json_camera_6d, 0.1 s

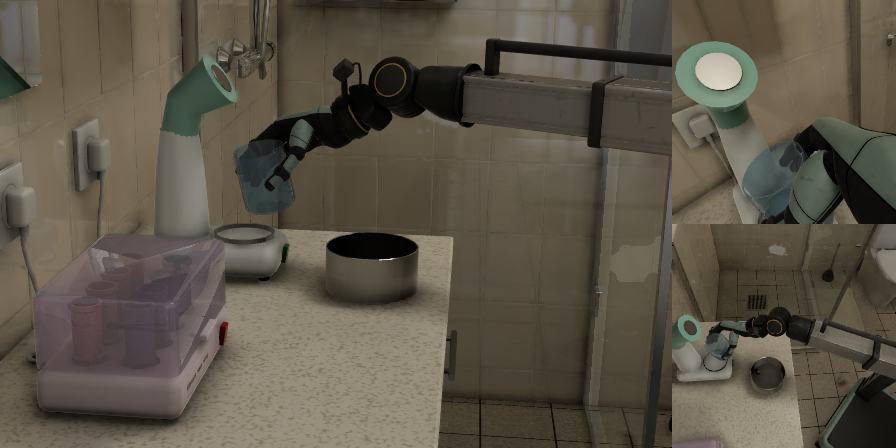R -108 -69 1555, -63 75 -18, -53 -26 81, 62, tips 15 6 124, 21 82 126, 4 84 125, -13 86 122. Camera 505, 1 -96 -28
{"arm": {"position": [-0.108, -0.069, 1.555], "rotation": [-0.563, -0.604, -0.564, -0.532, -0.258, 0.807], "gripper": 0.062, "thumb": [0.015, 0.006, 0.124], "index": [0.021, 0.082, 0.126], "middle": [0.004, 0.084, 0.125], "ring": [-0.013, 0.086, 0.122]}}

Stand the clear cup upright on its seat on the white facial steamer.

{"arm": {"position": [-0.124, -0.061, 1.557], "rotation": [-0.460, -0.726, -0.511, -0.504, -0.261, 0.824], "gripper": 0.047, "thumb": [0.015, 0.022, 0.124], "index": [0.021, 0.074, 0.125], "middle": [0.004, 0.078, 0.124], "ring": [-0.012, 0.085, 0.122]}}
